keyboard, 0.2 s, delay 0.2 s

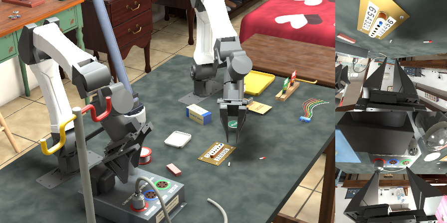R -125 790 1129, 50 84 -21, 28 7 96, 75. L 150 836 1338, -9 68 -73, 99 0 -12, 22. Camera 908, -2 48 87, 100 4 0

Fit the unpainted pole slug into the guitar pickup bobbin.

L> a2 f7
